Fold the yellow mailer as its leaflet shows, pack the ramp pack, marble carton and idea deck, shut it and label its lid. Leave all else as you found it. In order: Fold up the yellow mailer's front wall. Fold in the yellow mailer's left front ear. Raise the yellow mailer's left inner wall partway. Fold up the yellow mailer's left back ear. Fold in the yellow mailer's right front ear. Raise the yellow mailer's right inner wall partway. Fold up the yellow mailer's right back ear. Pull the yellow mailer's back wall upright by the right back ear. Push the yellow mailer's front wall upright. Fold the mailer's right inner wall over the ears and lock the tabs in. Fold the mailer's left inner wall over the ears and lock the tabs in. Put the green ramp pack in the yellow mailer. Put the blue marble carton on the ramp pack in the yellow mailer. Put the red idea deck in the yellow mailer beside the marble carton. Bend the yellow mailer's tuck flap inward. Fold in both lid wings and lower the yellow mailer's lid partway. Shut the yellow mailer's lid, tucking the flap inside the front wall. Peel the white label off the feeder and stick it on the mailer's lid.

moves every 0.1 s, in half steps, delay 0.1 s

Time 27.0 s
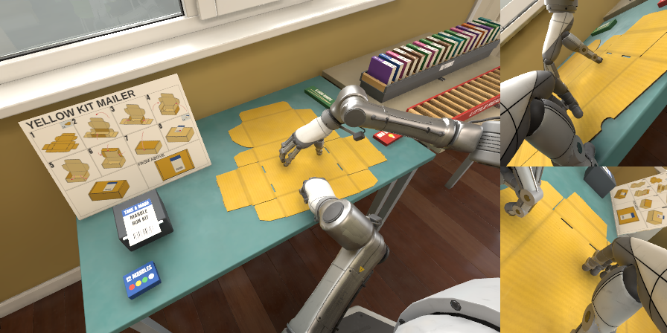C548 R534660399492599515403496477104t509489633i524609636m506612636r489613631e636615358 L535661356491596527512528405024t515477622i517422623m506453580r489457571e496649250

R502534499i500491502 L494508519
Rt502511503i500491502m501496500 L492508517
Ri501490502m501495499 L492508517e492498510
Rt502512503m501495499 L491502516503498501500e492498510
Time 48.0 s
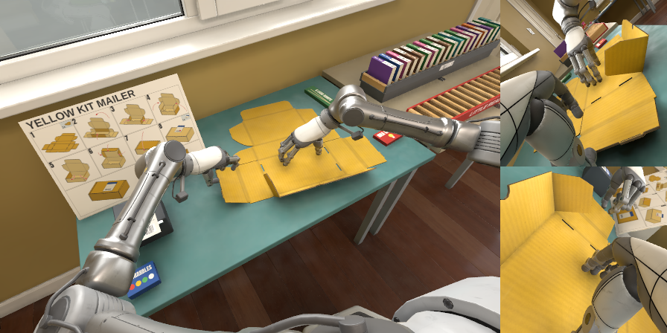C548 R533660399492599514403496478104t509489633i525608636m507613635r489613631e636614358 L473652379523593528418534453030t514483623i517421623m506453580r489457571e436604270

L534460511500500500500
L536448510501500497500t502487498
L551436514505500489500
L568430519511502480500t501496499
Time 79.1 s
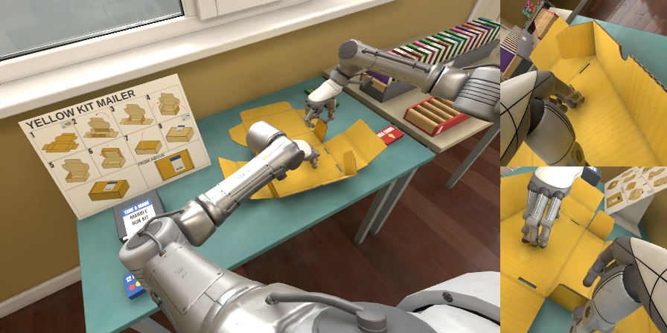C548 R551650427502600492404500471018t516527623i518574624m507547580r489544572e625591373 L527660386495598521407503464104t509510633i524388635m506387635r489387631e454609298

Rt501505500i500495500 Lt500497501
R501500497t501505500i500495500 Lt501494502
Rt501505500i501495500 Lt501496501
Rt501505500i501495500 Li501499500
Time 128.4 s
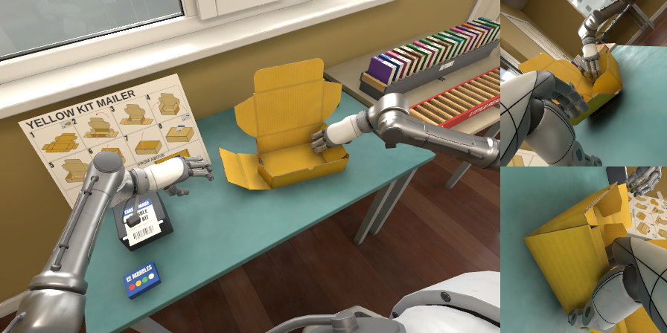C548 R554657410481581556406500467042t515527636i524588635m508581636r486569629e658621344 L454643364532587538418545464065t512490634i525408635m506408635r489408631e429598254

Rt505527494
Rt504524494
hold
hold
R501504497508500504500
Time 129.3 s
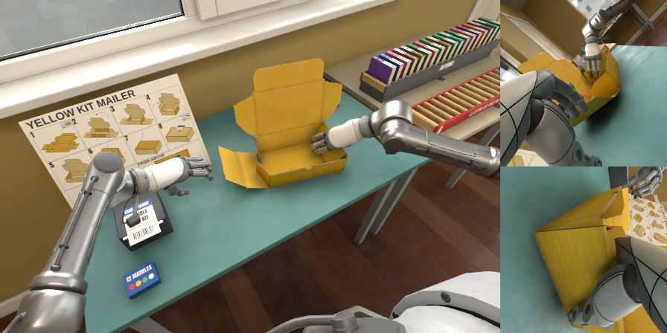C548 R554657410478573564406500467040t515529636i524588635m508581635r487568629e659624340 L454643364532587538418545464065t512490634i525408635m506408635r489408631e429598254

R502506496520500508500
R502506496520500508500
R502510496522500507500
R503514498
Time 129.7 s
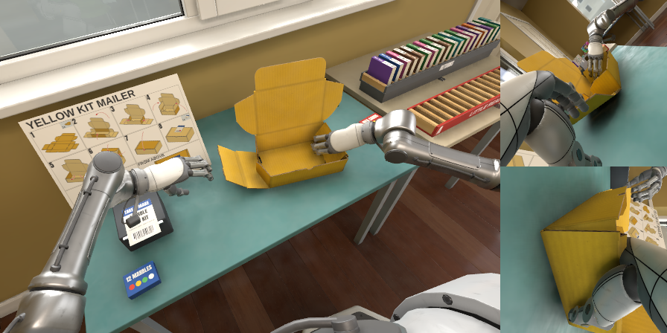C548 R554656410475564572406500467040t515529636i524588635m508581635r487567629e660628334 L454643363532587538418545464065t512490634i525408635m506408635r489408631e429598254

R504518499512500504500
hold
hold
Rt501504497m500506500r500506500
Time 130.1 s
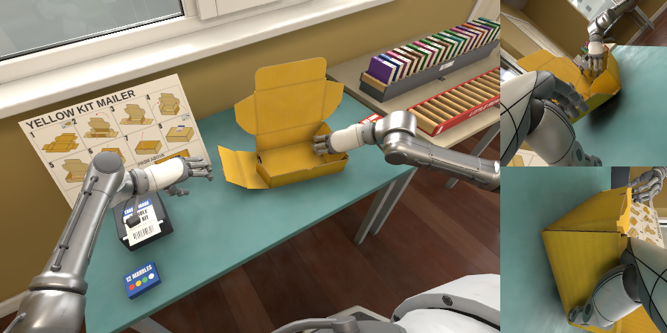C548 R554656409475564573406501467039t515529636i524588635m508581635r487567629e660629334 L454643364532587538418545464065t512490634i525408635m506408635r489408631e429598254

Rt501505496m500511500r500509499
Rt501504496m501513500r500508498
Rt502507495m501511499r500509498
Rt502509497m500499500r500506500
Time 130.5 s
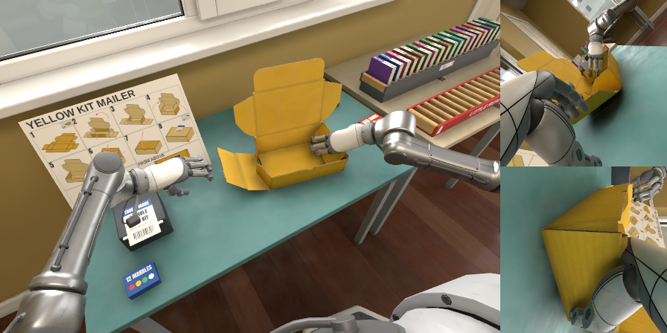C548 R554656410475564573405501467045t515530633i525589635m509593635r487576627e660629334 L454643364532587538418545464065t512490634i525408635m506408635r489408631e429598254

Rt502510499m500493500r500502502
Rm500492500
hold
hold
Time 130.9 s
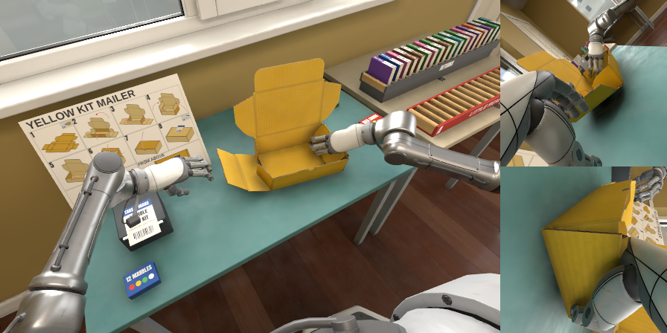C548 R554656410475564573406501467040t516534633i525590635m509589635r487580629e660629333 L454643364532587538418545464065t512490634i525408635m506408635r489408631e429598254

Rm499496500
Rm499493500
Rm499491500
Rm499490500
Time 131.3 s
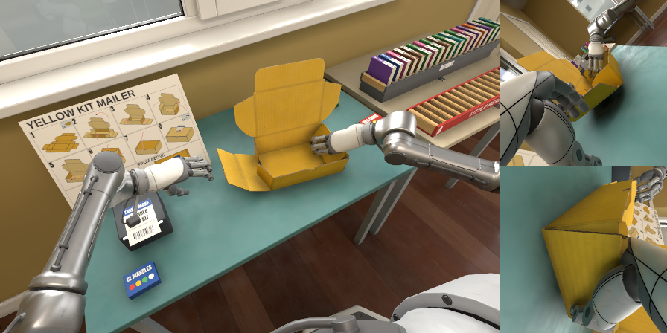C548 R554656410475563573406501467039t516534633i525590636m508587636r487579629e660629333 L454643364532587538418545464065t512490634i525408635m506408635r489408631e429598254

Rm500490499
Rm500490498
hold
Li500501501r500501500
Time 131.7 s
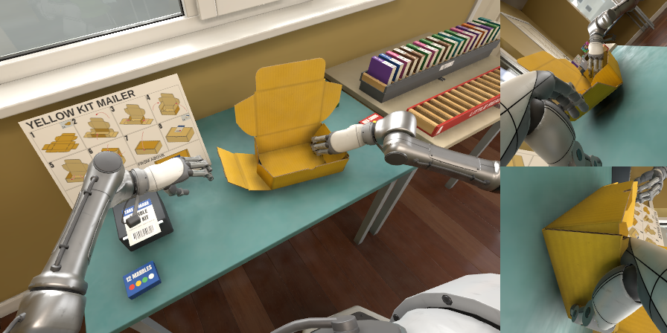C548 R554657410475563573406501467038t516533633i525589636m508585637r487579629e660629333 L454643364532587538418545464065t512490634i525408635m506408635r489408631e429598254

L511476512498502504500t501496500i500505500m500503500r500504500
R503514498 L524444532493508512500t501493500i500508500m500507500r500507500
L540424545494510519500t502491500i500505500m500510500r500505500
L552422547493508522500t501496500i500505500m500504500r500505500
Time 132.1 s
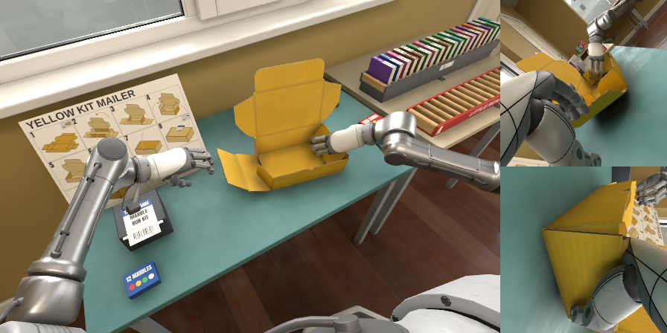C548 R554656410475563573406501467038t516533633i525589636m508584636r487579629e660629333 L457636368528589534415540466055t513485634i525415635m506414635r489413631e428595258

L565438543496506522500t501497500i500504500m500504500r500505500
L579456541500504524500t500497500m500501500
L592476536504502524500t501484497i499508498m500505499
L599488532506500523500t500499500i500501500m500501500e512492550
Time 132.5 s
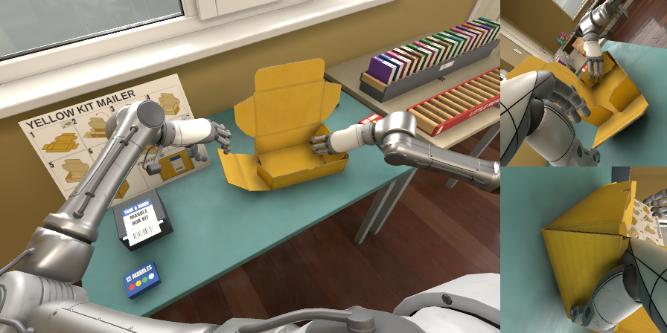C548 R554656410475563573406501467038t516533633i525589636m508584636r487579629e660629333 L471625377514594531408524469044t514479634i525419635m506419635r489419631e427587269

L600500529507500522500
L592506529507500522500
L580518528509500520500
L564530527512500518500
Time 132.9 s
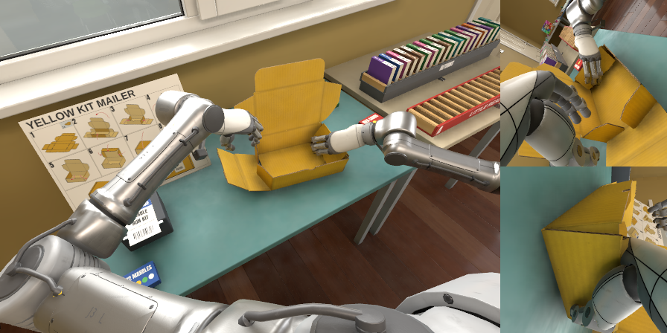C548 R554656410475563573406501467038t516533633i525589636m508584636r487579629e660629333 L487625383500594534406512469043t514479634i525420635m506420635r489419631e430587280

L549542525514502517500
L536546524513504515500
L524536518508502512500
L512518507505500507500
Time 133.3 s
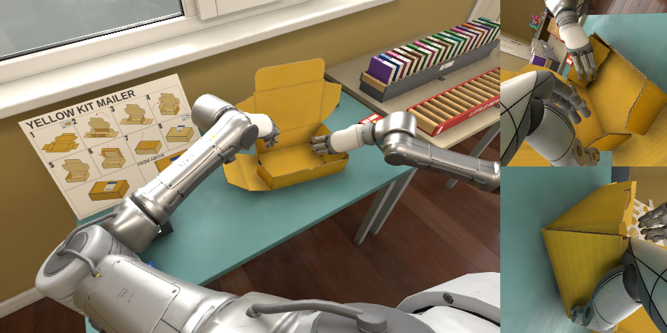C548 R554656410475563573406501467038t516533633i525589636m508584636r487579629e660629333 L498634389488590543404501472043t514479634i525420635m506420635r489419631e437594287

hold
hold
hold
hold
L498500501
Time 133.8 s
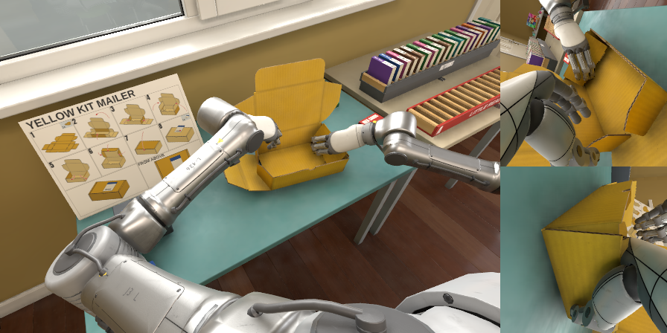C548 R554656410475563573406501467038t516533633i525589636m508584636r487579629e660629333 L499635390487589544404500471043t514479634i525420635m506420635r489419631e438596288

L498500504
L499500503
hold
hold
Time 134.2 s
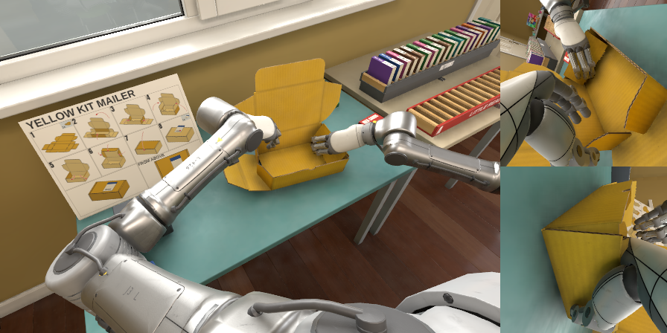C548 R554656410475563573406501467038t516533633i525589636m508584636r487579629e660629333 L499635390487589544404500471043t514479634i525420635m506420635r489419631e438596288

L500502500
L499522506506500501500t501497500i500504500m500503500r500503500
L496542512511500502500t501496500i500505500m500504500r500505500
L496554515512500504500t501496500i500505500m501504500
L497554517513500505500t501496500i500505500m501504500r500504500
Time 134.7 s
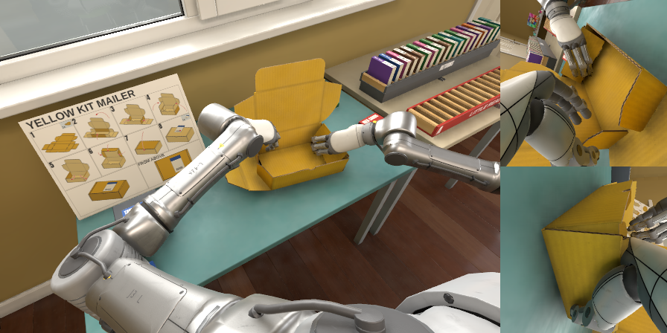C548 R554656410475563573406501467037t516533633i525589636m508583636r487579629e660629333 L498640392486587547404500471038t514477634i525423635m506422635r489422631e440599287

L497554517515500504500t501496500i500505500m500504500r500504500
L497552514515500504500t501496500i500505500m500504500r500504500
L499546513519500506500t501496500i500505500m500504500r500504500
L502538511522500507500t501496500i500505500m500504500r500504500
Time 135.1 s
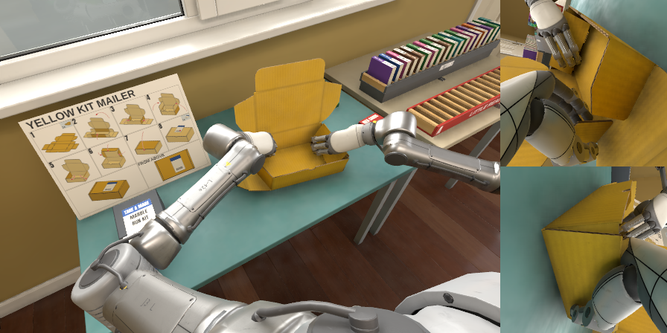C548 R554656410475563573406501467037t516533633i525589636m508583636r487579629e660629333 L497651396484582555404500471028t515472634i525430635m507427635r489427631e443606284

L505522507515500504500t501496500i500505500m500504500r500504500
L503508501507500503500t501497500i500505500m500504500r500504500
Lt501497500i500505500m500504500r500504500
L502500499t501496500i500506500m500504500r500504500
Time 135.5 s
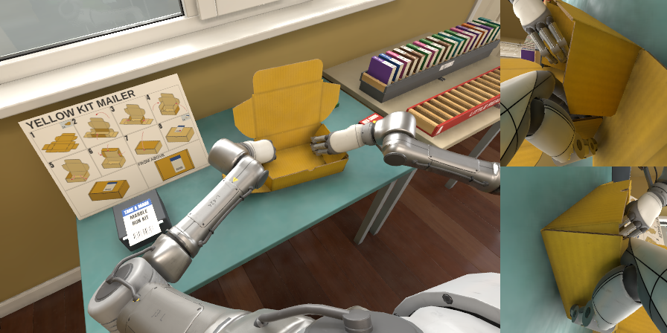C548 R553657410476563573405501468037t516533633i525589636m508583636r487579629e660629333 L497656398481575563404500471017t516467634i525436636m507432635r489432631e447612281

L502500499502500499500i500506500m500504500r500504500
L502502499t501496500i500506499m500504500r500504500
Lt501496500m500504500r500504500
L500500500501500502500i500502500m500504500r500504500
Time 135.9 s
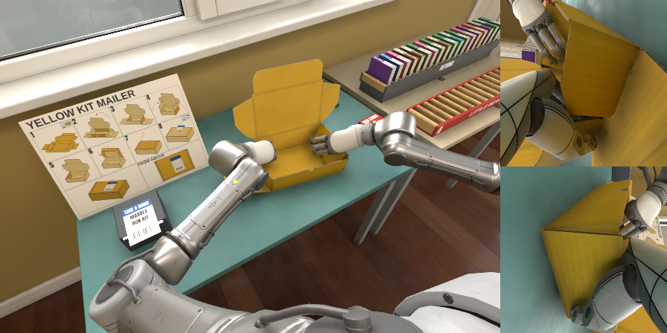C548 R554657410476563573405501468037t516533633i525589636m508582636r487579629e660630333 L497656397481574564404500472007t516463634i525443635m507438635r489437631e447613281

Lt500501500m500504500r500504500
L502500499i499500500m500505500r500505500
L502504499503500501500t501492498i498504498m500501499r500501500
L502506499506500501500t503476491i497512494m499504497r500504498
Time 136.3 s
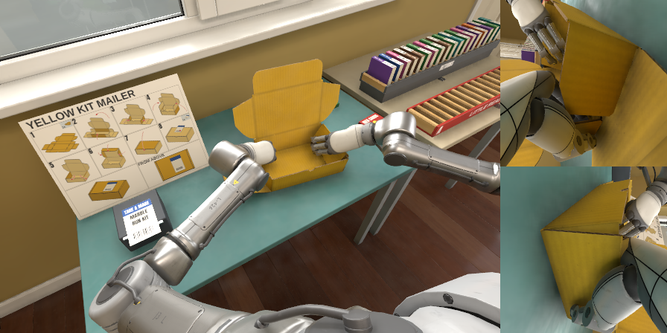C548 R554657410476563574405501468037t516533633i525589636m508582636r487579629e660630333 L497656397481574565404500472003t516463634i525445635m507443635r489442632e447613280

L502506499508500502500t505462482i496520490m499508495r500506497
L502506496512500504500t505461479i495522488m499511494r500507497
L502504496513500505500t505463480i495523488
R506514498512496507500 L502504496515500504500t504463480i495524487
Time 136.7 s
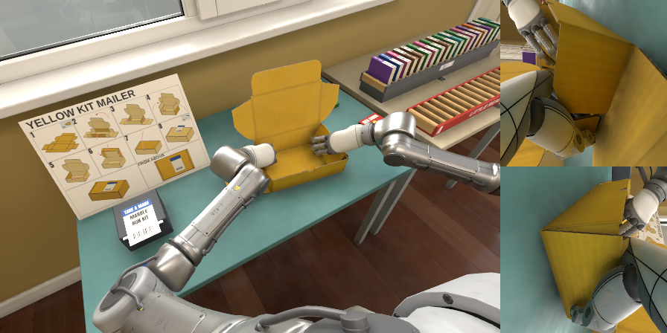C548 R553656410476563574405501468037t516533633i525589636m508582636r487579629e659630332 L497658397480570568404500472000t517458633i524445635m506443634r489442631e448616278

L501506494515500504500t504463480
Rm500505500 L501508494515498504500t504463480
Rm500510499 L501508494513498505500t504463479
Rm500512499 L501510494513500505500t504462479
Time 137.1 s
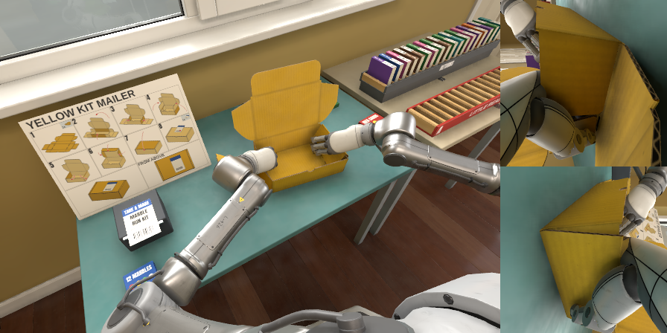C548 R553656410476563574405501468037t516533633i525590636m508582636r487579629e659630332 L497658397478563575404501472000t517458633i524446635m505444634r489443631e451621273

Rm500504500 L502512496512500504500t504463479m500509495
Rm500497500 Lt504463479
Rm500494500 Lt505462479i495523488
L501512497509500503500t505462479
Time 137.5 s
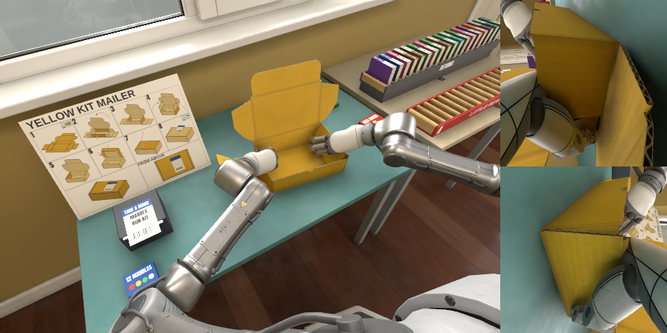C548 R553656410476563574405501469040t516534633i525590635m508591635r487579629e659630332 L498657396478560576404500472000t517458633i524446635m506444634r489444631e452622272

R504514499508496504500t501505499i500498500 Lt505462479
R498508497499496503500t500502500i500499500m500501500 Lt505462479
R491500494491494501500t500501500i500499500m500502500r500499500 Lt505462479
R488492493481496501500t500501500m500501500 Lt505462479
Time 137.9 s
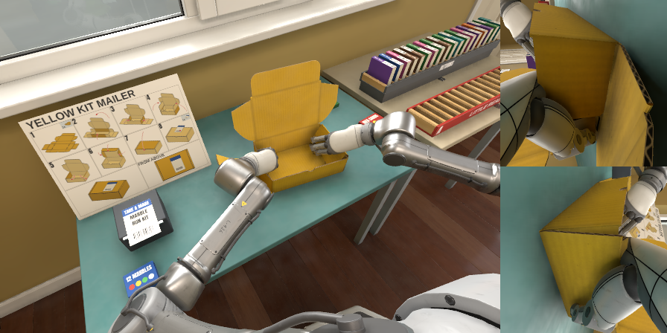C548 R553657409477565572405501469039t516533633i525590635m508587635r487579629e659630333 L498658396477561576404500472000t517458633i524446635m506444634r489444631e452622272

R491486497473498496500m500499500e493472543 Lt505462479r500504498
R493484497467498494500m500498500e491466550 Lt505462479
R496486498466498492500m500497500 Lt505462479
R498486497464498493500t501507498 Lt505462479
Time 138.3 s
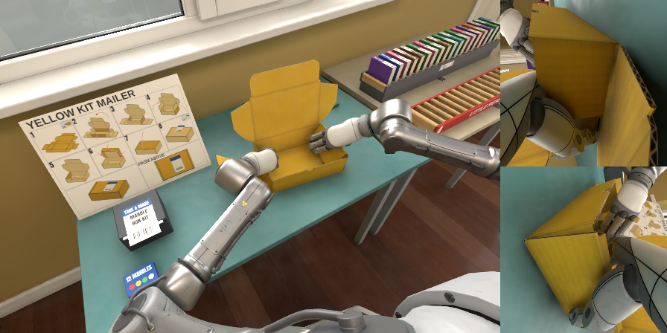C548 R552656409478578559405498467044t515528634i525590635m508587635r487578629e658624342 L498658396477561576404500472000t517458633i524445635m506444634r489444630e452622272

R498486497463500492500t502509498m500498500 Lt505462479i495524487r500503499
R496486498463500492500t502510497m500498500 L499510498512500504500t505462479
R497488499463500492500t502511497 L499514498515500504500t505462479
R499492498464498493500t502512497 L498516497515500504500t505462479r500503499
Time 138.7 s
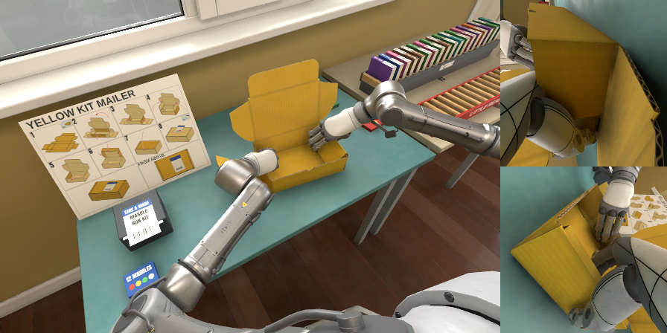C548 R552654408483591537405495468043t515529634i525590635m508585635r487578629e655616351 L498658396477560577404500472000t517458633i524445635m506445634r489445630e452623272

R498494497468498493500t502512497 L498518497515500504500t505462479i495523488r500504498
R496496498479500495500t502512497m500498500 L498520497515500504500t505462479
Rt502512497i500499500 L501522497515500504500t505462479
R496500498i500498500 L501522497515500504500t505462479
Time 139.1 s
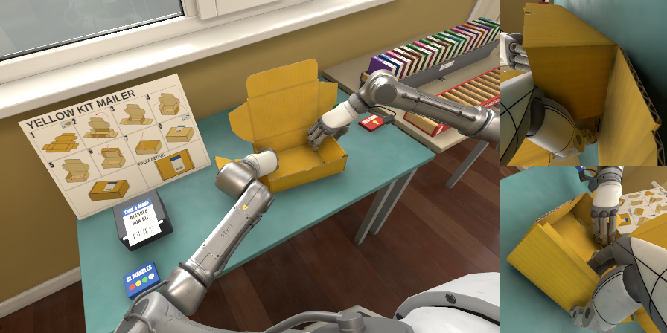C548 R553653407487598517405493469039t516532633i525590635m508585635r487578629e651611357 L498658396477558578404500472000t517458633i524445635m506445634r488446630e453623271

Ri500497500 Lt505462479
Rt502512497i500497500 Lt505461479
Ri500497500 Lt505461479
Rt502512496 Lt505461479
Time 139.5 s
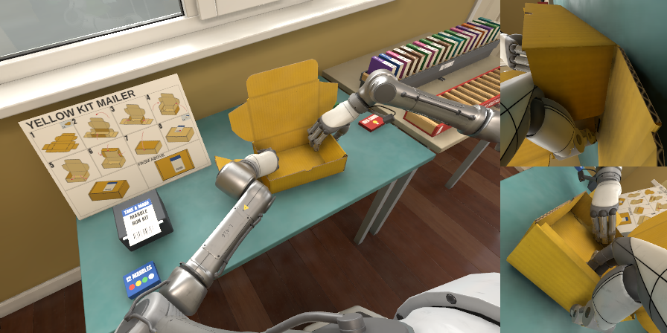C548 R553653407488598517405493469036t516533633i525586636m508584635r487578629e651610357 L498658396477558578404500472000t517458633i524446635m506445633r488446630e453624271

Rt502509497i500502500m500504500r500503500 Lt505461479
Rt501506497i500504500m500506500r500505500 Lt505461479
R494498495i500504500 Lt505461479
R494498495t501505498i500503500m500501500 Lt505461479
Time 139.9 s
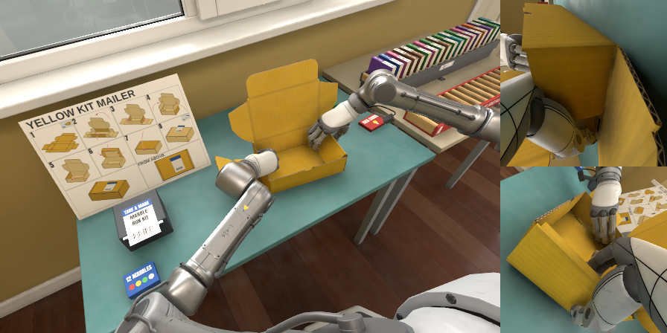C548 R553653407488598516405493469041t516532632i525589636m508588635r487582629e651610358 L498658396477558578404500472000t517458633i524446635m506445633r488446630e453624271

R494498495m500499500 Lt505461479
R494498495t501506498m500498500 Lt505461479
R493498493500502500500t501506498i500499500m500498500 Lt505461479
Lt505461479
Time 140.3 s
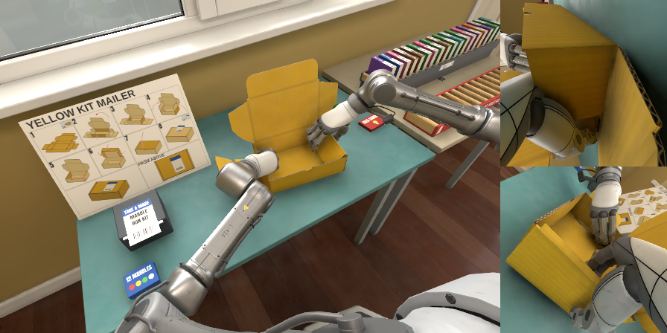C548 R552653407488598517405493469044t515530632i525591636m508588635r487583629e651611357 L498658396477558578404500472000t517458633i524446635m506445633r488446630e453624271

R494500492i500498500 Lt505461479
R494500492t501508499i500497500m500499500 Lt505461479
R494500492i500497500 Lt505461479
R494500492498502501500 Lt505461479
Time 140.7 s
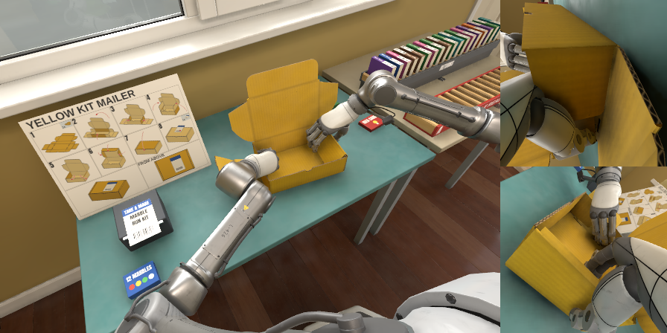C548 R552653406488598517405493470044t515528633i525589636m508587635r487583629e651611357 L498658396477558578404500472000t517458633i524446635m506445633r488446630e453624271

Lt505461479
R494498495t502510498 Lt505461479
Rt502511498i500498500 Lt505461479
Lt505461479
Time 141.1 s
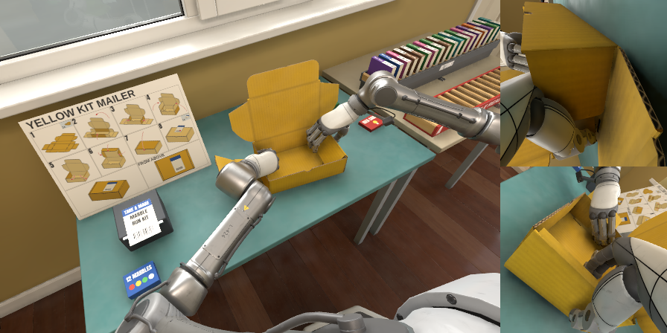C548 R552653405488598516405493471044t515527633i525588636m508587635r487583629e651611357 L498658396477558578404500472000t517458633i524446635m506445633r488446630e453624270

R495500496t502512497 Lt505461479
Lt505461479
Rt502513497 Lt505461479
Lt505461479
Lt505461479
Rt503514497 Lt505461479
Lt505461479
Lt505461479
Rt503514496 Lt505461479
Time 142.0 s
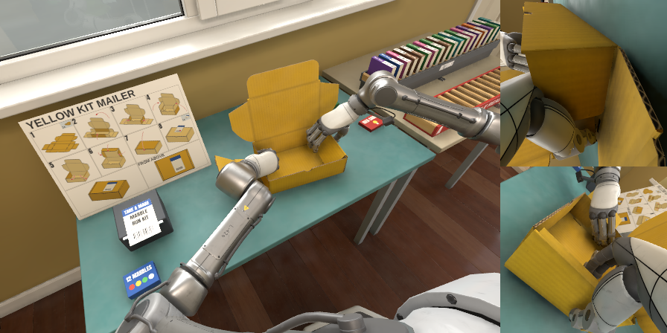C548 R552653405488598516405493471043t515528633i525587636m508587635r487583629e651611357 L498658396477558578404500472000t517458633i524446635m506445633r488446630e453624270

Lt505461479
Rt503515496 Lt505461479
R494500495500500500500 Lt505461479
Lt505461479
Lt505461479
Rt503515496 Lt505461479
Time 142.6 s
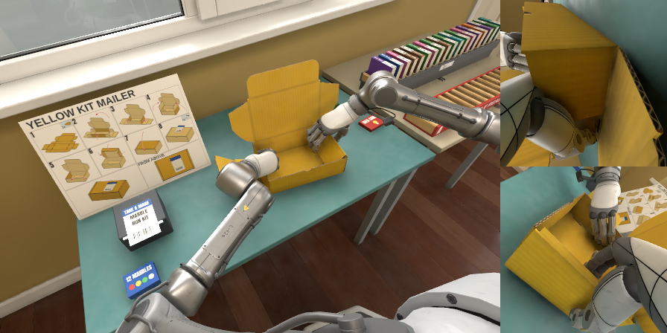C548 R552653405488598517404493471043t515528633i525587636m508587635r487583629e651612357 L498658396477558578404500472000t517458633i524446635m506445633r488446630e453624270

Lt505461479
Lt505461479
Rt503516496 Lt505461479
Ri500498499 Lt505461479
Lt505461479
Lt505461479
Lt505461479
Lt505461479
Ri499500501 Lt505461479
Lt505461479
Lt505461479
Lt505461479
Ri501500500 Lt505461479
Rt503516496 Lt505461479
Lt505461479
Lt505461479
Lt505461479
Lt505461479
Lt505461479
Lt505461479
Lt505461479
Rt499491500m498502500r501505502 Lt505461479
